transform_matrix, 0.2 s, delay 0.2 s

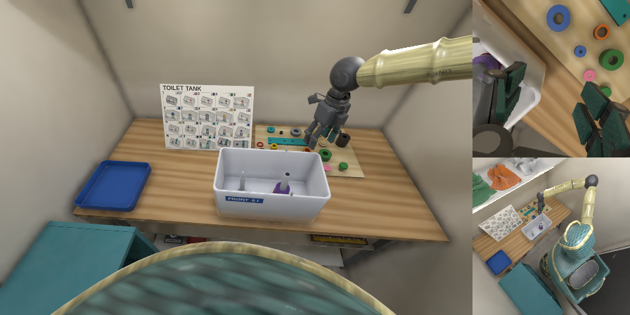R 680 -132 232, 0 1 -100, 63 -77 -1, 71. Base. Camera 125 20 704, 63 17 -75, 26 -97 0
matrix: 0.774 0.634 -0.005 0.680 0.634 -0.774 0.005 -0.132 0.000 -0.007 -1.000 0.232; gripper: 0.071
base: 0.000 0.000 0.000

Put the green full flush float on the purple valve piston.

matrix: 0.774 0.633 0.002 0.759 0.633 -0.774 0.001 -0.183 0.002 0.000 -1.000 0.187
